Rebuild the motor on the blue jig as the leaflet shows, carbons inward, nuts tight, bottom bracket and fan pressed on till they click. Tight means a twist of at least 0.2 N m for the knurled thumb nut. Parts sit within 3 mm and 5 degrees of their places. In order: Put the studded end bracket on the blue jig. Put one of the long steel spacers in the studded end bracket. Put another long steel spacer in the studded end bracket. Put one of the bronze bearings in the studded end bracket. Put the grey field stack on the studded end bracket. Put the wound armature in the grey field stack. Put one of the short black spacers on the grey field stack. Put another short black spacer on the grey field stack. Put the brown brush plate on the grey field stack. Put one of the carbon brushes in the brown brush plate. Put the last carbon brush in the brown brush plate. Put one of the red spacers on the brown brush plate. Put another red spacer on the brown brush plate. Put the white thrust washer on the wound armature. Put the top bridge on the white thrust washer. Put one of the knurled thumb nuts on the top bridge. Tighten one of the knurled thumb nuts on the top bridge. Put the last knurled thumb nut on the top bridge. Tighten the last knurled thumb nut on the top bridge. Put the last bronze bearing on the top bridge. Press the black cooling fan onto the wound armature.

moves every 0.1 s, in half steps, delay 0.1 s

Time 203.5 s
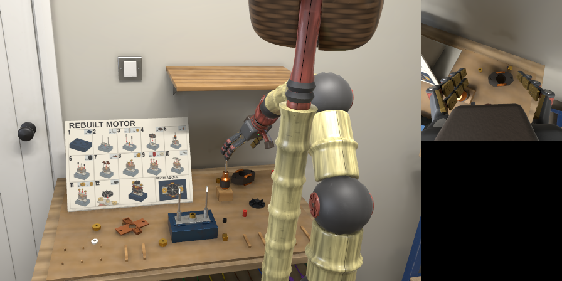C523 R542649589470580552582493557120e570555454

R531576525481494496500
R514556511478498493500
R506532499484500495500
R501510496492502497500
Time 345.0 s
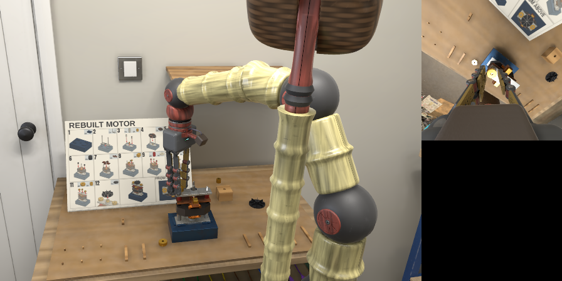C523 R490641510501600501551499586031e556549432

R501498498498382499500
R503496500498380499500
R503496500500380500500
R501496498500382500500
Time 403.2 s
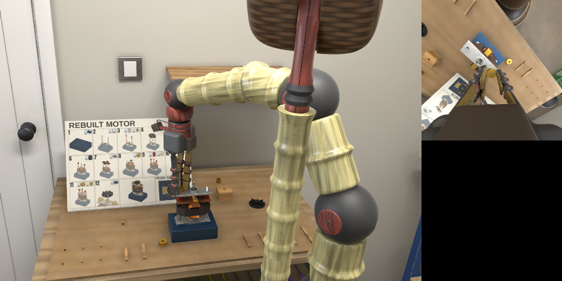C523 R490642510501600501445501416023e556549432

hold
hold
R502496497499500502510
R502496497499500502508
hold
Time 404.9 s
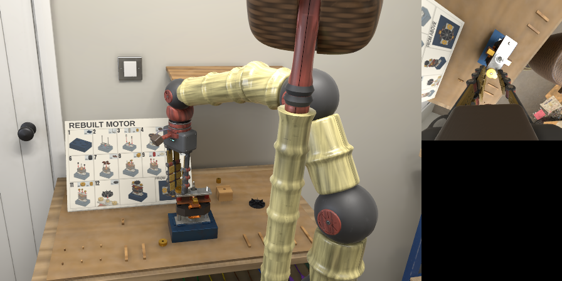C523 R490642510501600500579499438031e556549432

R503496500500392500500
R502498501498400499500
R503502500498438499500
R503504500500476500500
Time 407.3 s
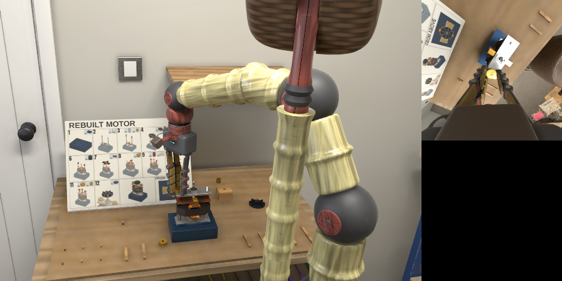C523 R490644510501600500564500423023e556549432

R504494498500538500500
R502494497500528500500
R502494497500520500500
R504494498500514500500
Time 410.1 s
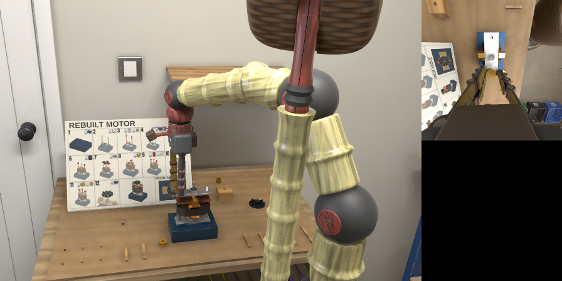C523 R490643510501600500526500404030e556549432

R504494498500408500500
R503496500500386500500
R504498501498382499500
R504498501498380499500
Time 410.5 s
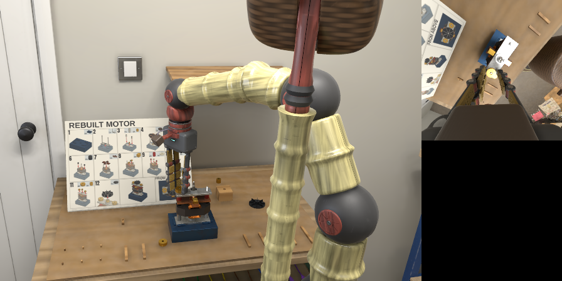C523 R490642510501600501587500450030e556549432

R503498500498380499500
R503496500500382500500
R503496500500382500500
R503496500498382499500
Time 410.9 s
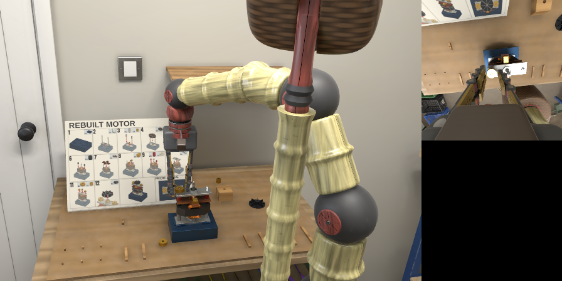C523 R490642510501600501597499526030e556549432

R502498501498380499500
R500498500498380499500
R501496498500382500500
R503496500500382500500
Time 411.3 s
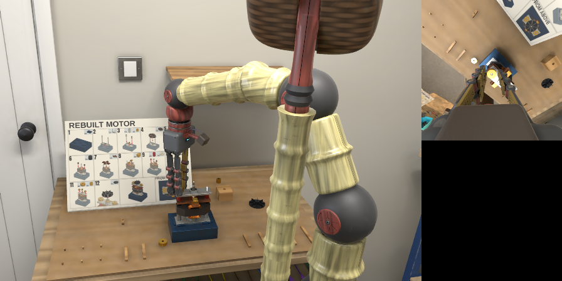C523 R490642510501600501531499595030e556549432

R504496498498382499500
R501498498498382499500
R501496498500382500500
R501496498500380500500
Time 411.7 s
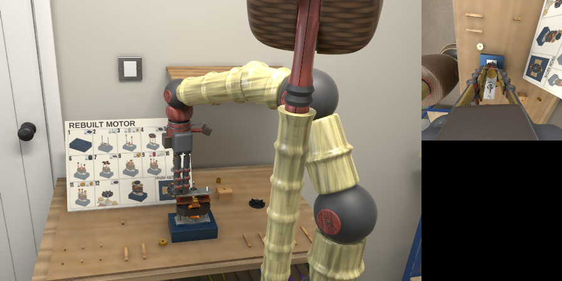C523 R490642510501600501455500589030e555549432

R504496498498380499500
R503498500498382499500
R501498498497382500500
R502496497497382500500
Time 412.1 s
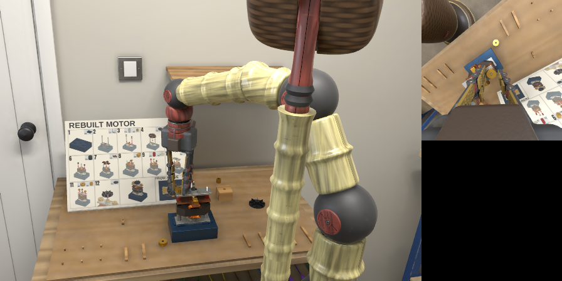C523 R490642510501600500401501511030e555549432

R504496498500390500484
R504496498500430500500
R504496498500474500500
hold
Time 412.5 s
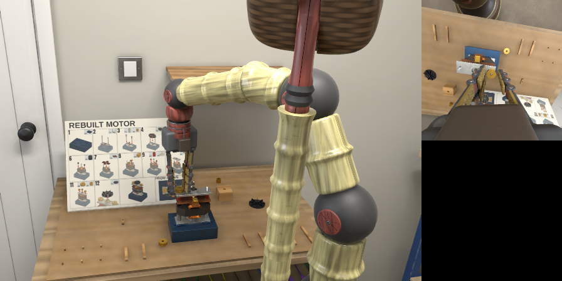C523 R490642510501600500409501459030e556549432

hold
hold
hold
hold
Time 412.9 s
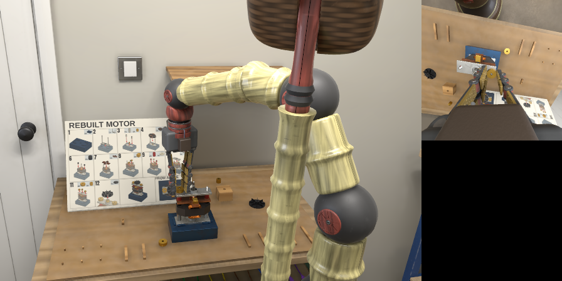C523 R490642510501600501409501459023e556549432

R501498498500508500500
R500498500502550501500
R501498498502594501500
R501498498500616503500
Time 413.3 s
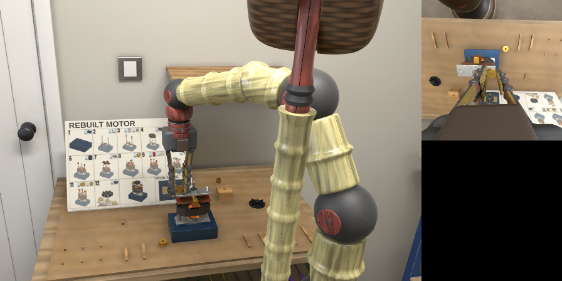C523 R490642510501600501400501492023e556549432

R501498498500622503500
R502498497500624500500
R501498498500622500500
R501498498502622501500
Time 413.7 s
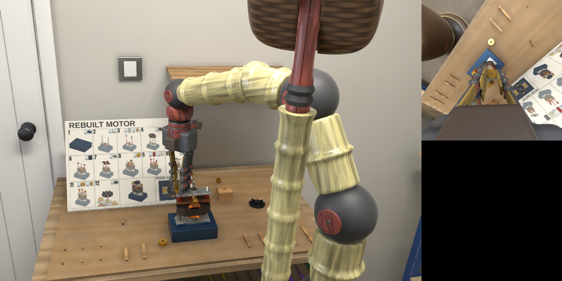C523 R490642510501600500431500572023e555549432

R503498500502622501500
R503496500500622503500
R501498498500622503500
R504498498502620501500
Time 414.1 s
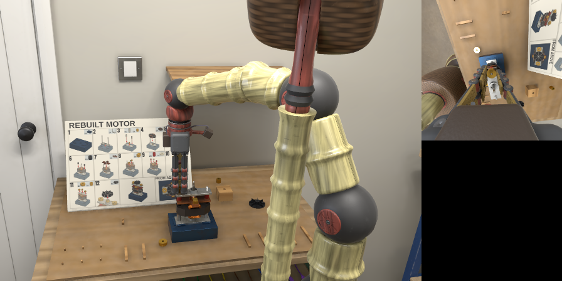C523 R490642510501600501502499600023e555549432

R501498498502622501500
R504498498500622500500
R502496497502620501500
R502496497502620501500
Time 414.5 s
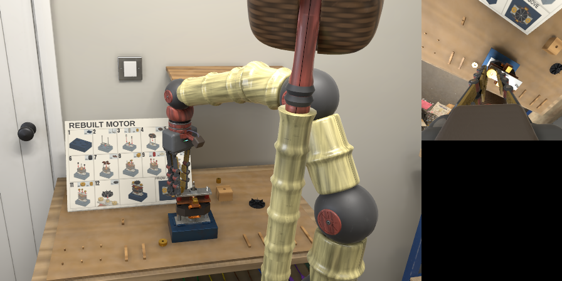C523 R490642510501600501579499562023e556549432

R502496497502620501500
R502496497500622503500
R502498497500622503500
R504498498502622501500
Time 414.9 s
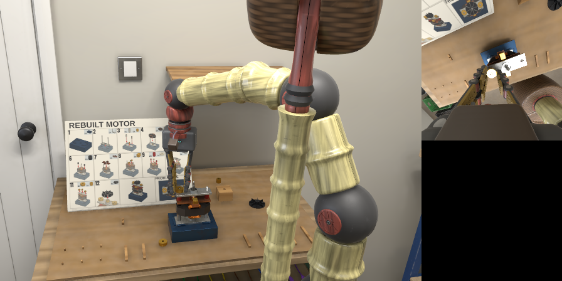C523 R490642510501600501598499478023e556549432

R502498497500620500500
R502498497502620501500
R502496497502622501500
R502496497502622501500
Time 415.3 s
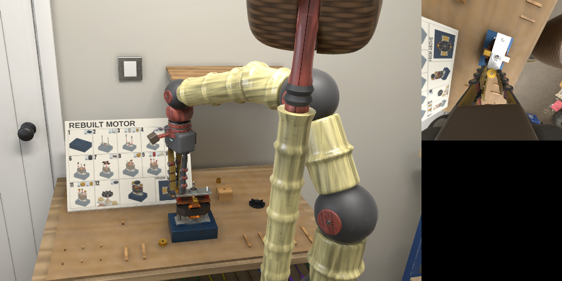C523 R490642510501600501544501410023e556549432

R502496497500620503500
R502498497500620503500
R502498497500612500500
R500498497500572500500
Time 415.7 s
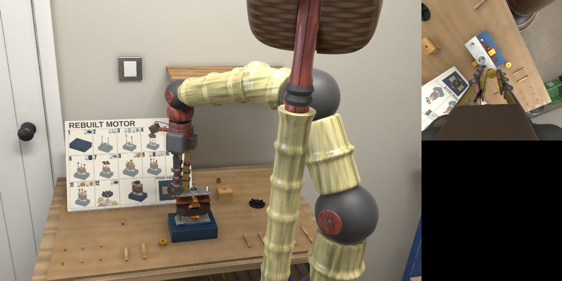C523 R490642510500600501459501409023e556549431

hold
hold
R502498497499500502500
R502498497499500502510
R501498496499500502508
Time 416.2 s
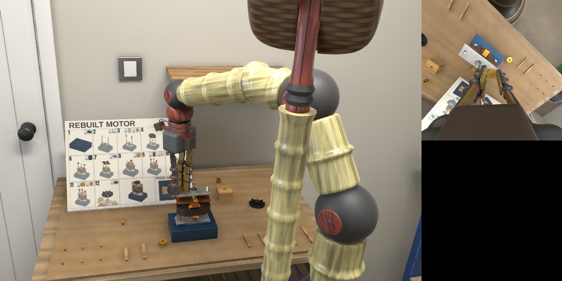C523 R490642510501600501440501420022e556549432

hold
hold
R503498500
hold
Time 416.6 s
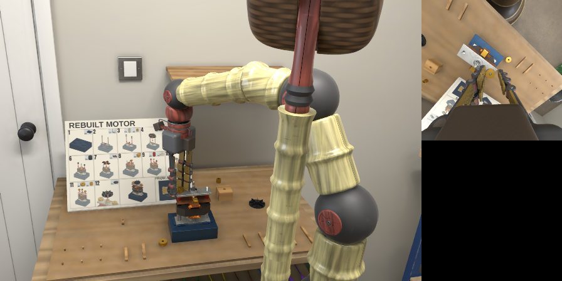C523 R490642509501600501440501420032e556549432

R504498501500492500500
R503498500500454500500
R503496500500414500500
R503498500499394502500
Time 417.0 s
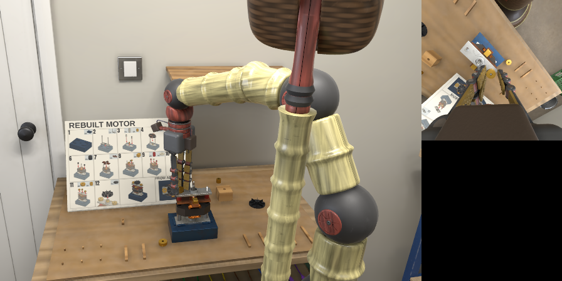C523 R490642510501600501460501409030e556549432

R503498500499390502500
R504496498500392500500
R504494498500392500500
R503496500498392499500
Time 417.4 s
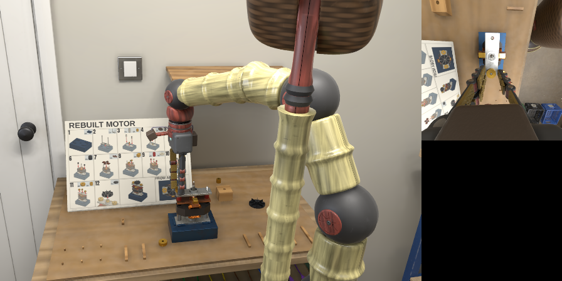C523 R490642510501600501548500412030e556549431

R503496500498392499500
R503498500498392499500
R503496500500390500500
R504496501500390500500
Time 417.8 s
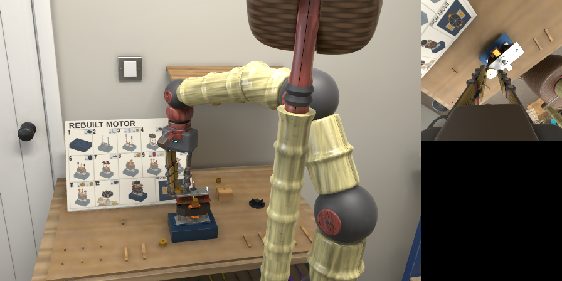C523 R490642510501600500593499464030e556549432

R504496501498400499500
R503500500498438499500
R501504498500478500500
R501504498
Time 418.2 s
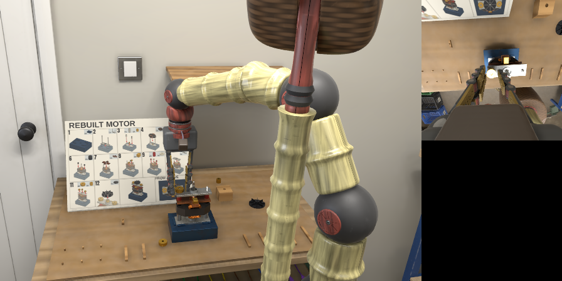C523 R490643510501600501598499522030e556549432

R503500500500500500484
hold
hold
hold
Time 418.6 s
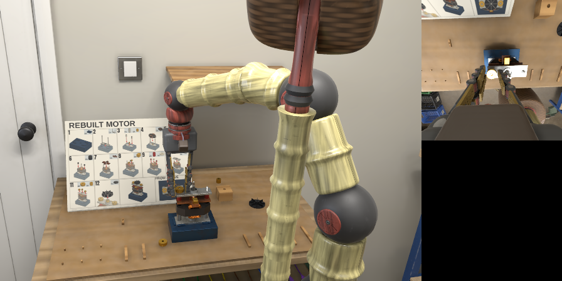C523 R490643510501600500597499522029e555549432

hold
hold
hold
hold
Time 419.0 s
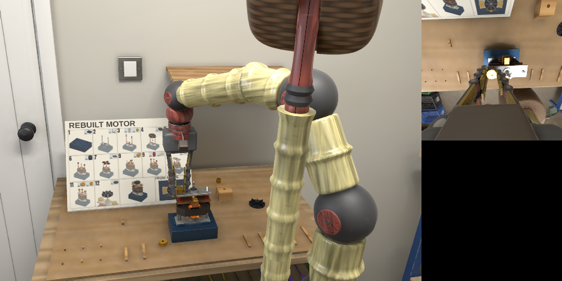C523 R490643510501600501598499522023e555549432

R504498498500504503500
R504498498500522503500
R504496498500546500500
R503496500500568500500
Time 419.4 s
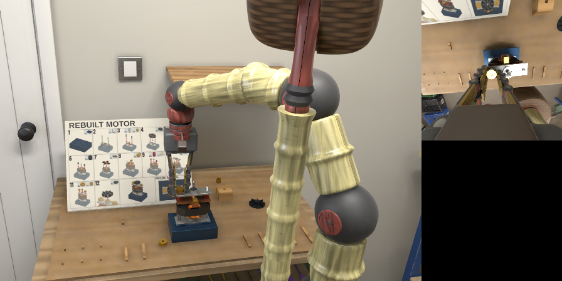C523 R490644510500600501599500512023e556549432

R503496500500580500500
R504496498502584501500
R502494497503586500500
R503494500500582500500
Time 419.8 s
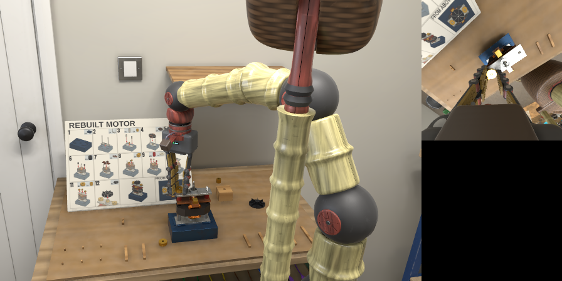C523 R490644510501600501586500448023e556549432

R504494498500572500500
R504494498500562500500
R504494498500552500500
R504494498500540500500
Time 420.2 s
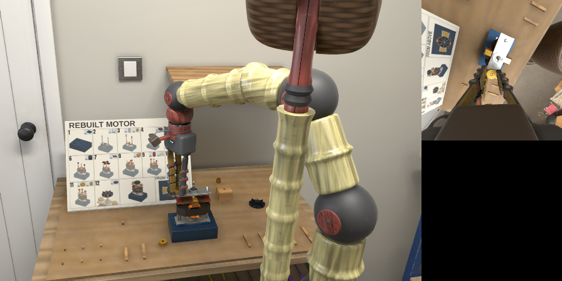C523 R490644510501600500557500418023e556549432

R504494498500528500500
R504494498500518500500
R502494497500512500500
R502494497500508500500
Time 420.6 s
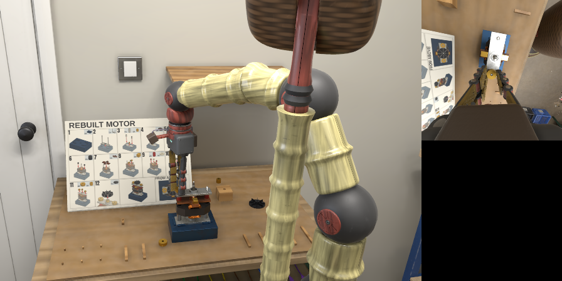C523 R490644510501600500540500408022e556549432

hold
R502494497500500500490
hold
hold
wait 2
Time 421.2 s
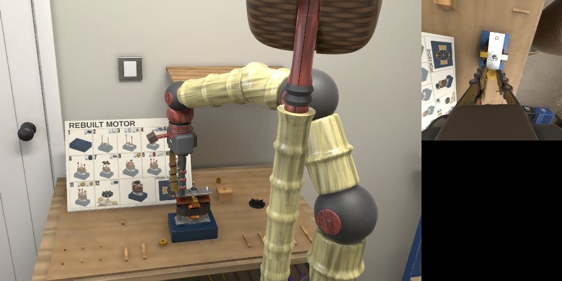C523 R490644510501600500539500408022e556549432

hold
hold
R502494497500506500500
R502494497500514500500
hold
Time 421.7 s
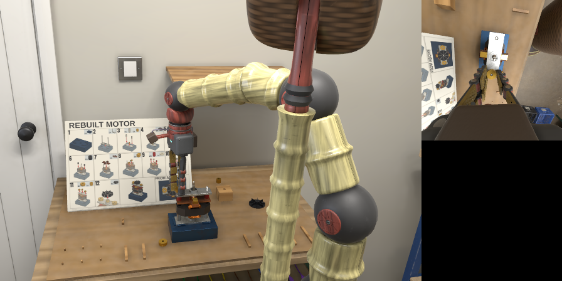C523 R490644510501600500536500407022e556549432

hold
R502494497500502500500
hold
hold
R502494497500508500500
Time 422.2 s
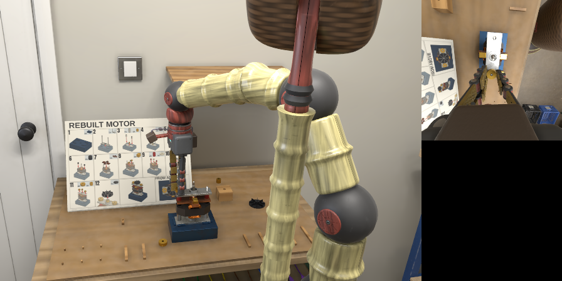C523 R490644510501600500533500405022e556549432

R502494497500516500500
hold
hold
R502494497500502500500
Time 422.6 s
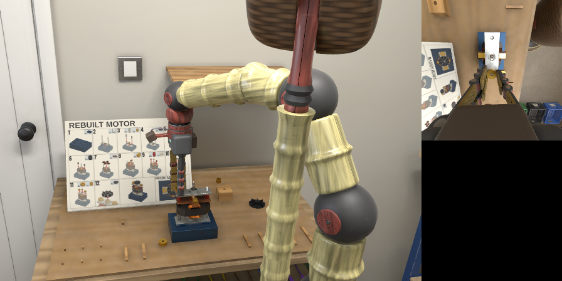C523 R490644510501600500526500404022e556549432

hold
R504494498500502500510
R504494498500502500509
hold
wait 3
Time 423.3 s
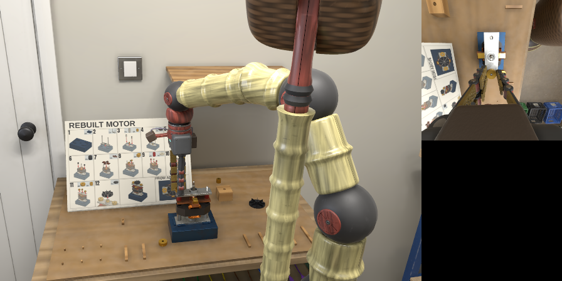C523 R490644510501600500525500403026e556549432

hold
R501498498
hold
hold
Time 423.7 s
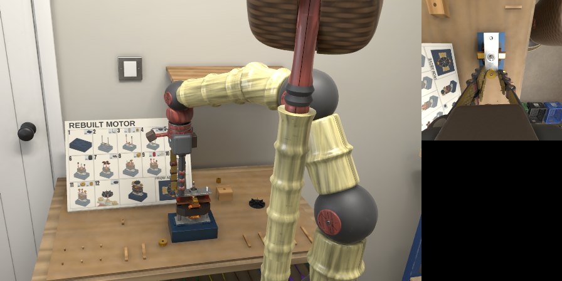C523 R490643510501600500525500403031e555549432

hold
R503482500500496500500
R501466498500490500500
R500458493502470501500
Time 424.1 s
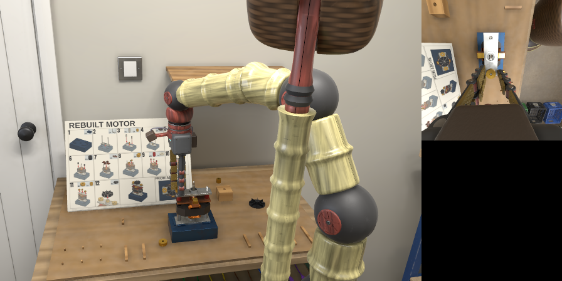C523 R490642510501600500526500403031e556549432

R496462485500450500511
R491466478500436500500
R485472474500428500500
R482482467499426502500
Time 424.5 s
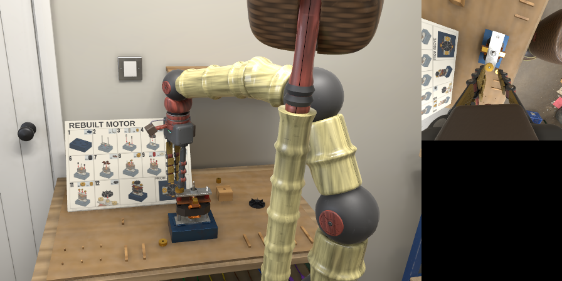C523 R489635507501600501556500417031e557548429

R480494463499426502500
R482508464500426500500
R484518468500424500500
R488528473498426499500
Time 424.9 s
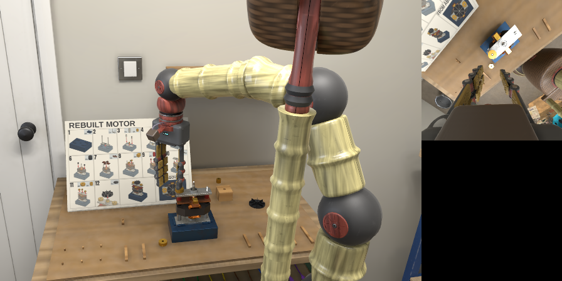C523 R483634499500600502594501467042e557547426

R491534478498426499500
R494538485499426502500
R497540488499426502500
R499540492500426500500
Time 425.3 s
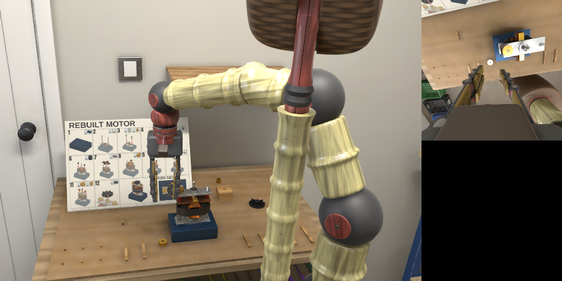C523 R481643495500600501598500522042e556548426

R499540494500426500500
R501542496500426500500
R500542497500426500500
R502542497500426500500
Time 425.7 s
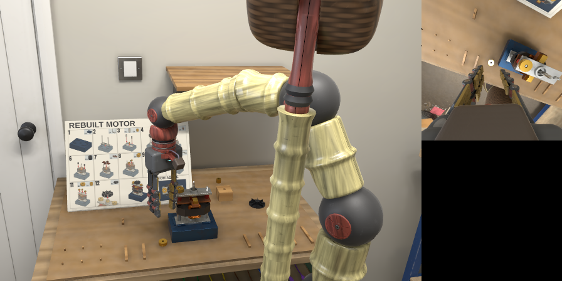C523 R480651494500600501576500565042e555549428

R502542497500426500500
R502542497499424502500
R501540498500426500500
R503536500500432500500
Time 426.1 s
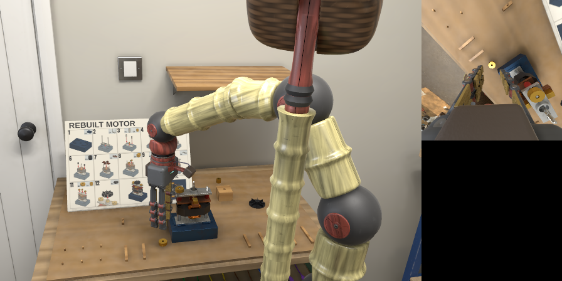C523 R480661494500600500529500596042e552551430

R503532500502438501500
R504522498502452501500
R504512498500470500500
R501504498500486500500
